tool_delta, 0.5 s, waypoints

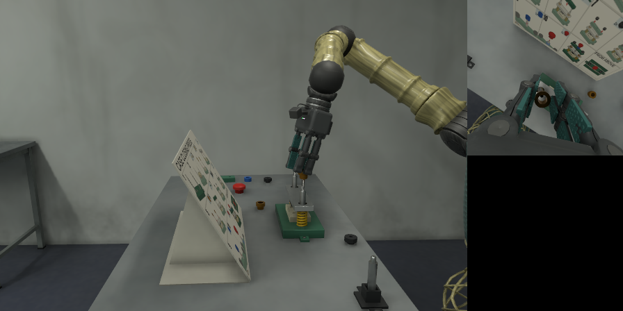R 168 244 937, -28 95 -10, -32 0 95, 29. Camera 439, 0 22 97, 100 2 0

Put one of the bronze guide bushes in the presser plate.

R489500539501501500482
